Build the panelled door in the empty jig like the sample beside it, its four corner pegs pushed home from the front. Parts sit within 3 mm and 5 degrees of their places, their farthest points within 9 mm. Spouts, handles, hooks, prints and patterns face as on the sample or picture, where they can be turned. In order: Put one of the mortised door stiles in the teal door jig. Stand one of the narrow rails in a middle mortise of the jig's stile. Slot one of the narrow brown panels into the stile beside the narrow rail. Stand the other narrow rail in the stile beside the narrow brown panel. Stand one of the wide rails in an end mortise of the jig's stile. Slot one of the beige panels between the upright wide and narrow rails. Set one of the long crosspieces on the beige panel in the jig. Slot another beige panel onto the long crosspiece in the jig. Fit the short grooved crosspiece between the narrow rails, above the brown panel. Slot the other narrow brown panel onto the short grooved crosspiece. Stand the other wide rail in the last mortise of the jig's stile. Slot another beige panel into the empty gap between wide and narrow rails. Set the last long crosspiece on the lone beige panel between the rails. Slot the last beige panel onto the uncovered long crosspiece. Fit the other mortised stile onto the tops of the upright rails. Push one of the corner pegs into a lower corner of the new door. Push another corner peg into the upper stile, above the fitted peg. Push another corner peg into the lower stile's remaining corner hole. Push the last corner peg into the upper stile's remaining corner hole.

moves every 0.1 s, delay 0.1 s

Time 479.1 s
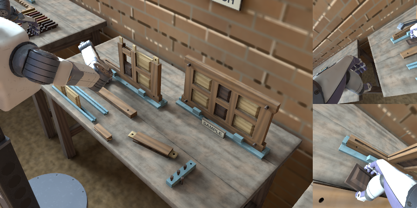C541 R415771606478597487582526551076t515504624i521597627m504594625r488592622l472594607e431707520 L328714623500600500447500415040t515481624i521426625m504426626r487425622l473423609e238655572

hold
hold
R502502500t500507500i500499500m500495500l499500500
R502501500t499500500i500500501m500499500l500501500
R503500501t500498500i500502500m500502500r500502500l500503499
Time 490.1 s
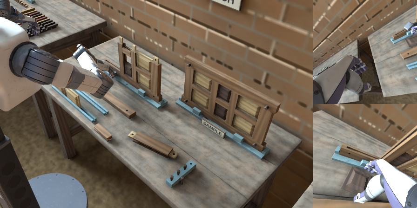C541 R419768607492599510588502548088t516494624i521597625m503598625r487598622l472598606e435711514 L328714623500600500447500415040t515481624i521426625m504426626r487425622l473423609e238655572

Rt499505500i500495500m501495500r500496500l500497501
Rt500505500m500496500r500497500l500496502
Rt500504501i500497501m500499500
Rt500502500i500500501m500498500
hold
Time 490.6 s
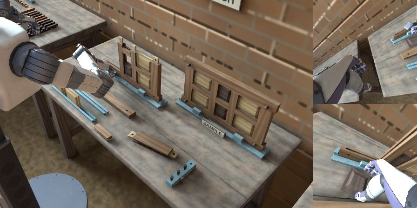C541 R419767607494599511588500548073t515503625i521590626m504592625r488592622l473593608e435711514 L328714623500600500447500415040t515481624i521426625m504426626r487425622l473423609e238655572

Ri500501500
hold
R500501500
R500505500
R500509500
R500511500
R500510500
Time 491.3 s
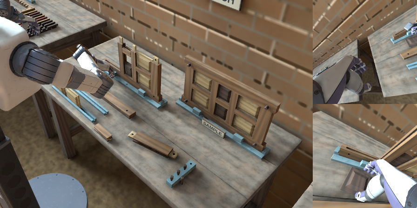C541 R419769607494599510588500548073t515503624i521591626m504591625r488592622l473593608e435711514 L328714623500600500447500415040t515481624i521426625m504426626r487425622l473423609e238655572

R500507499
hold
hold
hold
Rt500492500i500507500m500507500r500506500l499506498
R499500500t499491500
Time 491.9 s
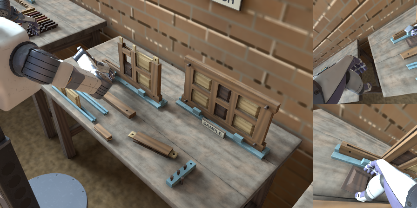C541 R419771607494599511588500548073t515503624i521591626m504591625r488592622l473593608e434712514 L328714623500600500447500415040t515481624i521426625m504426626r487425622l473423609e238655572

R498500500m500505500l500504498
R498500499t500498500
R498500499m500502500
R498500499
Rt500501500
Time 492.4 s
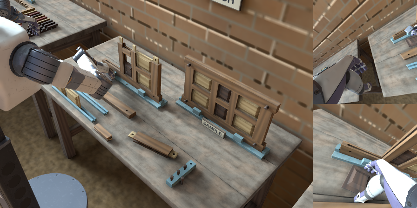C541 R419772607494599511588500548088t515495625i521598626m504598626r488598622l473595607e433712513 L328714623500600500447500415040t515481624i521426625m504426626r487425622l473423609e238655572

hold
hold
R500502501501499500500m500499500
R501505501502498499500
R501507501502499499500
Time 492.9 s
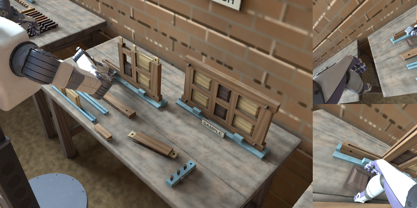C541 R418772607494599511587500549087t515496625i521598626m504598626r488598622l473595607e433712513 L328714623500600500447500415040t515481624i521426625m504426626r487425622l473423609e238655572

R501507500
R500505500
hold
hold
Rt500504500i500497500m500495500r500496500l499495502
hold
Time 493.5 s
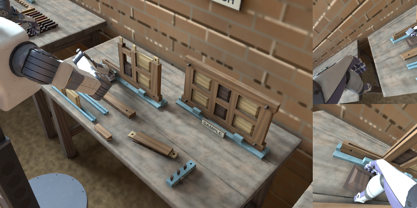C541 R419774607495599513587498549087t515496625i521598626m504597625r488598622l473595607e433713513 L328714623500600500447500415040t515481624i521426625m504426626r487425622l473423609e238655572

Rm500495500r500496500l500494502
Rt500498499i500497499m500495500r500501500l500496500
Rm500495500l500498500
Rt500499500i500497500m500495501
Ri500494500m500494500
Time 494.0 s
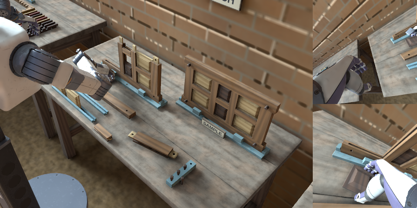C541 R419774607495599513587498549081t515497624i521593625m504594625r487595622l474583611e433713513 L328714623500600500447500415040t515481624i521426625m504426626r487425622l473423609e238655572

Rl499503498
Ri500501500m500495500r500501500l499503498
Rm500495500l499508498
Rm500499500
Rt500506501i500495500m500498500
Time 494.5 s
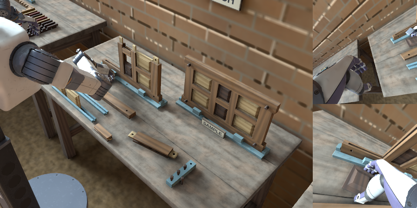C541 R419774607495599513587498549080t515495624i521591625m504591625r487596622l474584611e433713513 L328714623500600500447500415040t515481624i521426625m504426626r487425622l473423609e238655572

Rt500512501i500492500m500497500
Rt500515501i500491500m500495500r500499500
hold
Rm500494500
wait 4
R499498500 L507500499498499500500t501497500i500501500m500502500r500502500l500502500
R499492499 L516500497495497500500t501492499i500503500m500503499
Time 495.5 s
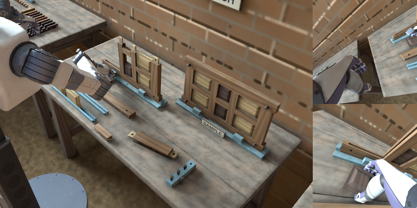C541 R419774607495599513587498549077t515498624i521590625m504591625r487596622l473590609e433713513 L328714623500600500447500415040t515481624i521426625m504426626r487425622l473423609e238655572

R500482500 L531499495491493499500t500497500i500501500m500501500
R501473500501500501500e512494500 L542499493487490498500t500501500i500501500
R499469499504500501500e514495497 L551499491484489498500
R497471497507501502500e514498493 L555499490483489499500
R494475493511502503500 L557499489483488499500
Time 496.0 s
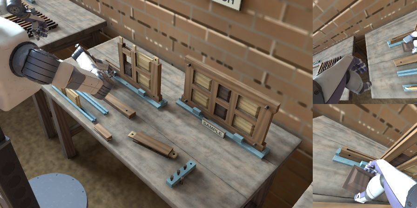C541 R418765607494599515587498549077t515498624i521590625m504591625r487596622l473590609e437711512 L343714620503599483457486411035t515478624i521428625m504428626r487427622l473425609e251674583

R492479491514503504500 L557499488483488498500
R490482489518503505500 L556500488483488498500
R488483489520503505500 L556500489483488498500
R487484489521503505500 L556500489483487499500
R487484489520504505500 L554501489484488499500e555508508
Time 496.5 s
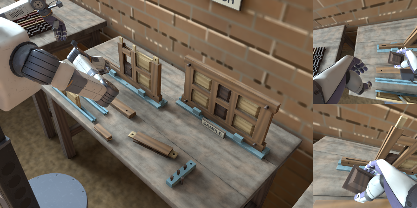C541 R414754603489591539589492544077t515498624i521590625m504590625r487596622l473590609e442715503 L372713614513589457474461412036t515479624i521428625m504428626r487427622l473425609e282688595

R487484489520505505500 L547505487486490499500e545507504
R486484489520505504500 L537508487490492498500
R485485489519506503500 L521510489494495499500
R483484489519507502500e489511487 L509509492
R480482489518509501500
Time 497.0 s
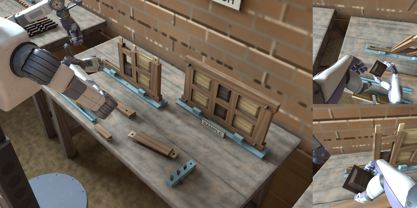C541 R408745599487573568593486533077t515498624i521589625m504590625r487596622l473590609e440722492 L393715608522578442487444419036t515479624i521428625m504428626r487427622l473425609e302693597

R479481489517511500500
R478481490515512500500
R478482490513513499500
R482486493510511499500 L500500500
R487491495506508499500
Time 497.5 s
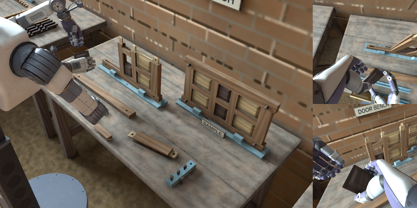C541 R398736594501551586597480511077t515498624i521589625m504590625r487596622l473590609e429728491 L393717607522578442487443419036t515479624i521428625m504428626r487427622l473425609e302693596

R495495498503504499500
hold
hold
hold
hold
hold
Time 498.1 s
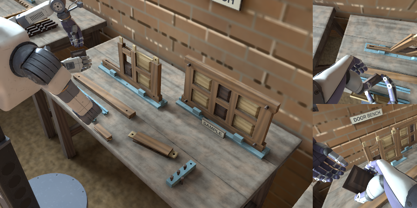C541 R395733593508546588598479503077t515498624i521589625m504590625r487596622l473590609e424729492 L393717607522578442487443419036t515479624i521428625m504428626r487427622l473425609e302693596

L500502499
L501504497
L502509493
L503512490
L503515488500500499500
L503516487501500499500
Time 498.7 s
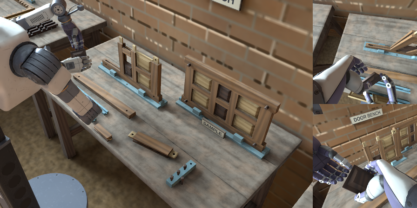C541 R395733593508546588598479503077t515498624i521589625m504590625r487596622l473590609e424729492 L394720604522578442487443419036t515479624i521428625m504428626r487427622l473425609e302695595

L503516487
L504514488
L503510492
L502507495
hold
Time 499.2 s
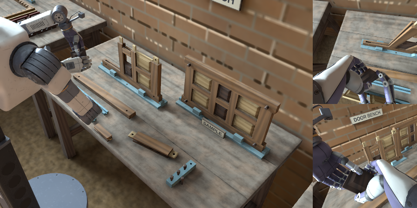C541 R395733593508546588598479503077t515498624i521589625m504590625r487596622l473590609e424729492 L396727599523579443486444418036t515479624i521428625m504428626r487427622l473425609e302699593

L500501499
hold
Lt500496500i500504500m500506499r500505500l500505500
L500500500
Lt500496500i500504500m500505500r500505500l500505500
Lt500497500i500504500m500504500r500505500l500505500
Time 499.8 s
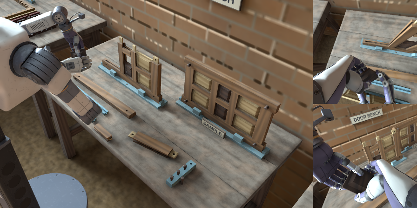C541 R395733593508546588598479503077t515498624i521589625m504590625r487596622l473590609e424729492 L396727599523578443486444418028t515475624i521431625m504433625r487432622l473429609e302699592

Lt500497500i500504500m500504500r500505500l500505500
Lt500497500i500505500m500505500r500505500l500505500
Lt500496500i500505500m500504500r500505500l500505500
Lt500496500i500505500m500505500r500505500l500505500
Rt502513501i500491500 Lt500496500i500505500m500505500r500505500l500505500
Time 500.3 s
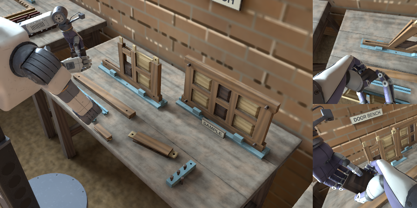C541 R395733593508546588598479503077t515498624i521589625m504590625r487596622l473590609e424729492 L396728599523579443486444418017t515471624i521438625m504439625r487439622l473437609e302699592

Lt500496500i500505500m499500500r500505500l500505500
Lt500497499i500501499m500500499
Lt500492498i499502499m500501499r500502499
Lt501488496i499505498m500503499r500503499
hold
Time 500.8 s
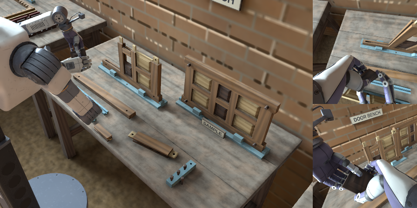C541 R395733593508546588598479503077t516497624i521589625m504590625r487596622l473590609e424729492 L396727599523579443486444418014t515469624i521440625m504440625r487442622l473443609e302699592

Lt501489497i500507498m500504499r501503499l500501500
Lr501504499
Rt500514501i499492500
L500500500500500500500i500506498
hold
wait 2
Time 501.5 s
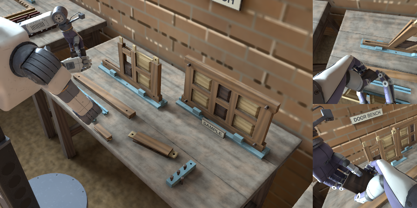C541 R395733593507546588598479503077t515497624i520589625m504590625r487596622l473590609e424729492 L396728599523579443486444418013t515469624i521441625m504441625r487443622l473444609e302699592

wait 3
Rt500507501i500496500m500498500
Rt499500500i500499500m500499500
Rt500498500i500502500m500502500r500502500l500502499
Rt500496500i500504500m500504500r500505500l500504498
Rt501493499i500513500m500512500r500507500l500508497
Rt500495499i500509500m500510500
Rt500499500i500505500r500502500l499507497
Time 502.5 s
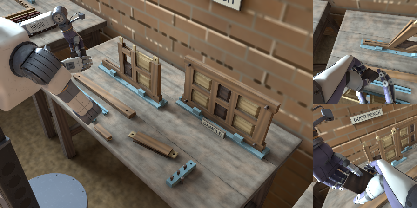C541 R395733593508546588598479503094t515491624i520600626m504599625r487602622l473594607e424729492 L396728599523579443486444418013t516469624i521441625m504442625r487444622l473444609e302699592

Rl499506497
Ri501501500
hold
Lt499488497
hold
hold
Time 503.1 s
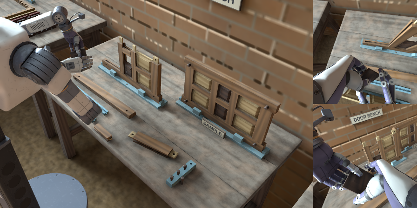C541 R395733593508546588598479503096t515491624i521602625m504602625r487603622l473599605e424729492 L396728599523579443486444418012t516469624i521441625m504442625r487444622l473444609e302699592

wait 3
R500500498
R499498495e504499499
R499495489
R498490482
R498488477
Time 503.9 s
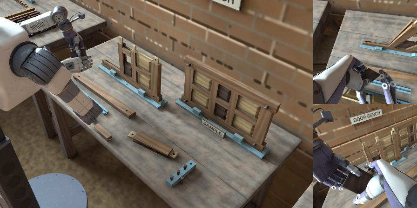C541 R395732591508546588598479503096t515491624i521602625m504602625r487603622l473599605e425729491 L396728599523579443486444418012t516469624i521440625m504442625r487444622l473444609e302699592

R497487474
R498489478
R498492485
R500495492e504500498
L500500500t498489496r500503498
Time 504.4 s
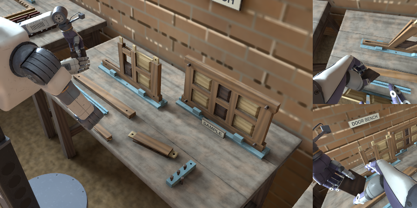C541 R394727581508546588598479503096t515491624i521602625m504602625r487603622l473599605e426730486 L396728599523579443486444418012t516469624i521440625m504442625r487444622l473444609e302699592

hold
R500500500
hold
Rt500508500i500497500m500493500r500495500l500494503 L501499500r501502499
R504501497498498500500t500514501i500490500m500487500r500489500l500490504 L505496500502502500500
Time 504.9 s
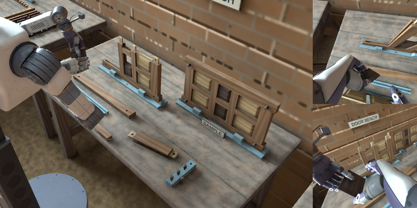C541 R394726580508546588598479503096t515491624i521602625m504602625r487602622l473599605e427730486 L396728599523579443486444418013t516469624i521441625m504442625r487444621l473444609e302700592

R509502493496495500500t500513500m500487500r500489499l500495502 L511492499503504500500
R519503486493491500500t500505500i500493498m500495500r500491499l500497501 L522484497506509500500
R527504480490488500500i500501499e542488473 L532477496509512500500
R533506476488486499500t500506500i500500501m500497500e552481468 L540471495512515499500
R535506475487485499500t500502500i500496500m500498500e554475465 L543470495513516499500
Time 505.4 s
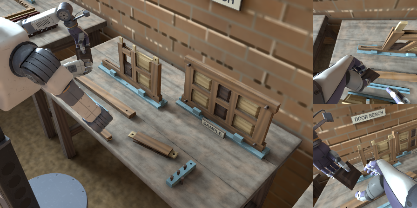C541 R402728574497555583596480517071t515504624i521592625m504590625r488588621l473588609e437728479 L405721598516584448475452416013t515469624i521441625m504442625r488444622l473444609e310696594

R535506474486484499500t500504500i500495500m500499500e554469462 L543469495513517499500
R534506475486484500500t500499500i500499499m500499500e551463462 L542469496512516499500
R534506475486484500500i500499500e549456461 L543469496512516499500
R534507475486484499500e545451462 L543469495513517499500
R534506475486484499500e540448463 L543469495513517499500
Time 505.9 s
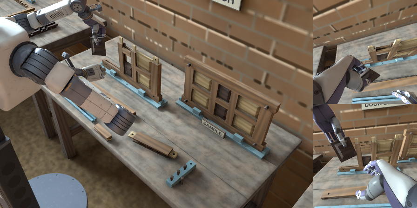C541 R418732561478573565588486546065t515507624i521588625m504587625r488588621l473588610e463712461 L425706597505593464452470418013t515469624i521441625m504442625r488444622l473444609e331685597

R534507474486483499500e535445463 L542469494513517499500
R534507474486484500500m500501500e528444465 L542470495513516499500
R534507475486485500500 L541471495513516499500
R534507475487485499500 L542471496512516499500
R533508474487485499500 L540474497511515499500
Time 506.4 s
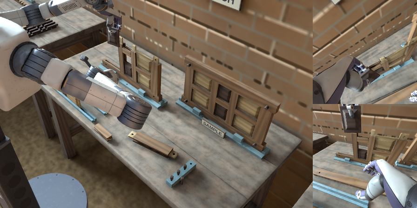C541 R434736548465585538572498570065t515507624i521587626m504587625r488588621l473588609e478686445 L446692596498599484429487430013t515469624i521441625m504442625r488444622l473444609e349671593

R534509472488486499500 L535483501509512499500e523474487
R533509473488487499500 L528494504507508499500e515477491
R533509472489487498500 L519503507504504499500e510485494
R532509472490488497500 L511506507e504491497
R533510470491489497500 L505504505
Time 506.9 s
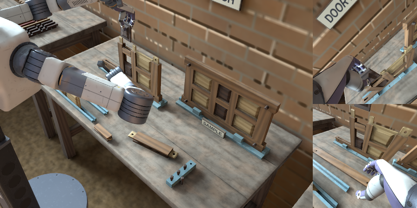C541 R450740534461591513554511583065t515507624i521587626m504587625r488588621l473588609e481669433 L460687597496600497419495441013t515469624i521441625m504442625r488444622l473444609e361659587

R533512468492490497500
R533513466493491496500
R533514465495493496500
R532515463497495495500 Lt498489497r500501499
R532515461499497494500
